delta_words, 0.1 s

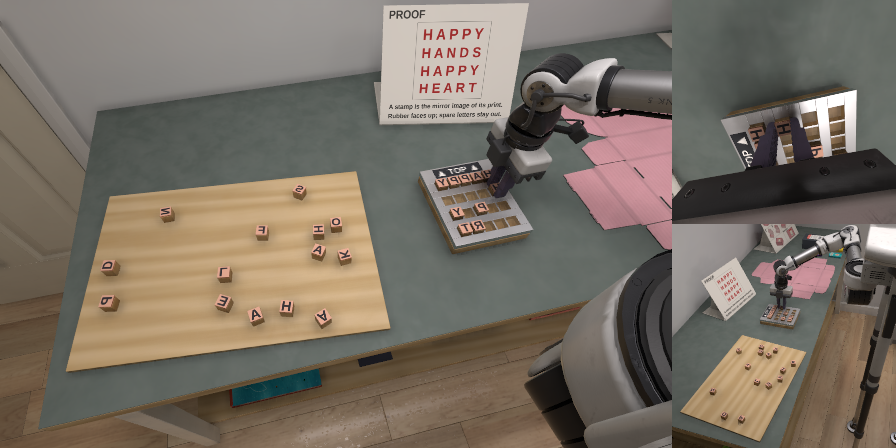R 305 563 472, -1 100 -1, 23 -1 -97, 19. Base. Camera 612, 0 83 56, 100 0 0

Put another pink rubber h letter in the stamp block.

R down 2 tipaway 0 open 15
